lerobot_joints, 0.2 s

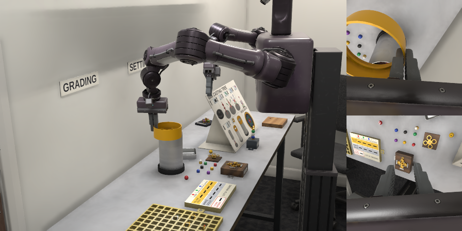R joints 121 81 -103 136 -75 30 -26, 342 -193 302, 0 45 -89, -3 -89 -45, 30. L joints 111 30 -115 94 -65 21 -112, 520 97 223, 1 -17 -98, 100 4 0, 2. Torso joints 826. Base. Camera 134 1566 696, 20 -94 -27, -98 -20 -2
{"right_j1.pos": 121.3, "right_j2.pos": 81.4, "right_j3.pos": -103.2, "right_j4.pos": 136.0, "right_j5.pos": -74.8, "right_j6.pos": 29.9, "right_j7.pos": -25.9, "right_grip.pos": 28, "left_j1.pos": 111.0, "left_j2.pos": 30.1, "left_j3.pos": -114.6, "left_j4.pos": 93.9, "left_j5.pos": -65.1, "left_j6.pos": 20.9, "left_j7.pos": -112.3, "left_grip.pos": 2, "t1.pos": 825.7, "forward.pos": 0.0, "left.pos": 0.0, "turn_left.pos": 0.0}

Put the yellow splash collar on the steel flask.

{"right_j1.pos": 121.3, "right_j2.pos": 81.4, "right_j3.pos": -103.2, "right_j4.pos": 135.9, "right_j5.pos": -74.8, "right_j6.pos": 30.0, "right_j7.pos": -26.0, "right_grip.pos": 28, "left_j1.pos": 111.7, "left_j2.pos": 22.0, "left_j3.pos": -111.5, "left_j4.pos": 89.1, "left_j5.pos": -67.0, "left_j6.pos": 23.5, "left_j7.pos": -108.4, "left_grip.pos": 0, "t1.pos": 825.8, "forward.pos": 0.0, "left.pos": 0.1, "turn_left.pos": 0.0}
